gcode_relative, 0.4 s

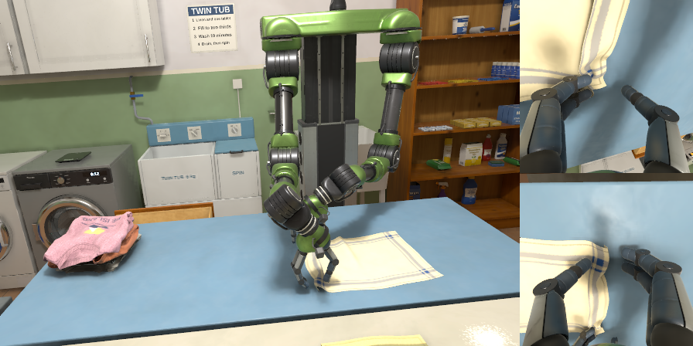R 647 -240 880, 5 3 -100, 8 -100 -3, 42, tips 0 -30 145, 12 29 147, -12 29 147. L 432 -226 880, 0 -30 -96, 8 -95 29, 42, tips 0 30 146, 12 -29 147, -12 -29 147. Base. Camera 1482 -431 1458, -95 7 -31, 9 99 -6

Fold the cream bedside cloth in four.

T1 G91 G1 X-0.8 Y1.8 Z26.3 A-0.4 B-0.4 C0.0 S42.7
T2 G91 G1 X-0.1 Y1.0 Z25.3 A0.0 B0.0 C0.0 S42.5
